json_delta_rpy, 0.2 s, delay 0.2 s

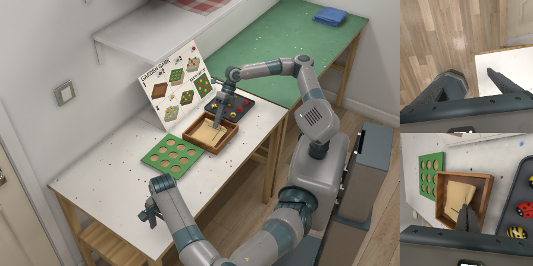R 551 -306 34, 11 56 -82, -16 -80 -58, 2. L 446 411 172, 0 0 -100, 97 -24 0, 128. Base. Camera 26 1073 1390, 29 -66 -69, -92 -39 -2

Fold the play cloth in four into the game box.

{"right": {"position": {"x": -1.0, "y": -4.9, "z": 10.2}, "grip": 0.13}}
